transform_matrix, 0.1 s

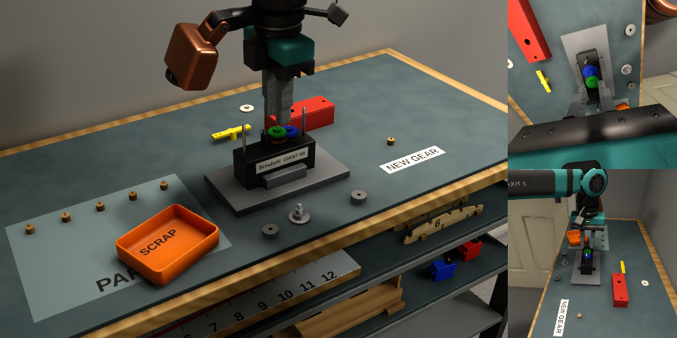R 635 406 131, 0 0 -100, -100 -4 0, 22. Camera 6 755 520, 74 -36 -56, -45 -89 -2
matrix: 0.044 -0.999 -0.003 0.635 -0.999 -0.044 0.003 0.406 -0.003 0.003 -1.000 0.131; gripper: 0.022

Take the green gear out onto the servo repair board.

matrix: 0.044 -0.999 -0.003 0.636 -0.999 -0.044 0.003 0.406 -0.003 0.003 -1.000 0.123
